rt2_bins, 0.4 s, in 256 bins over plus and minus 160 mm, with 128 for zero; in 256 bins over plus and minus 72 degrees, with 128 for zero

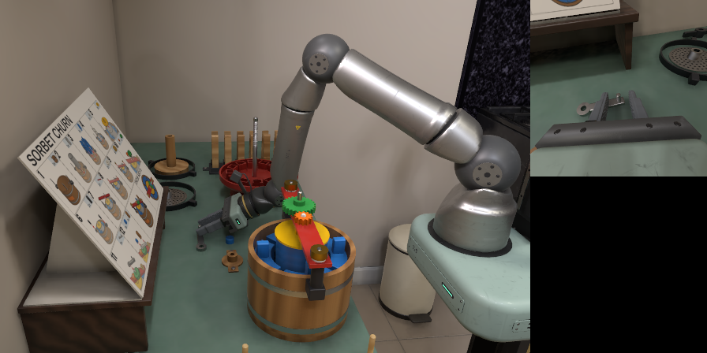R 594 -284 24, 88 -11 -47, -12 -99 0, 36. Base. Camera 596 734 632, -14 -90 -41, -99 14 3

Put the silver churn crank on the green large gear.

0 129 130 165 127 136 141 172 128 128 128
